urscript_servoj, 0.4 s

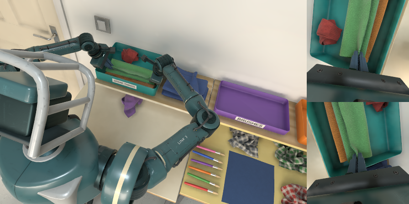R joints 85 34 -82 84 78 -69 -42, 604 -117 373, 38 26 -89, 92 0 39, 3. L joints 84 36 -81 87 78 -70 -41, 593 120 374, 36 -27 -89, -93 -1 -37, 3. Torso joints 500. Base. Camera -127 -306 1167, 59 14 -80, 33 -94 7
servoj([1.4828, 0.5927, -1.4289, 1.4688, 1.3582, -1.1975, -0.7350]) # right
rq_move(247) # right
servoj([1.4675, 0.6216, -1.4064, 1.5159, 1.3641, -1.2167, -0.7144]) # left
rq_move(249) # left
set_torso([0.500])
set_base([0.000, 0.000, 0.0000])

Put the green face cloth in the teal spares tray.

servoj([1.4807, 0.5920, -1.4290, 1.4661, 1.3581, -1.1959, -0.7366]) # right
rq_move(235) # right
servoj([1.4676, 0.6191, -1.4060, 1.5113, 1.3681, -1.2196, -0.7177]) # left
rq_move(226) # left
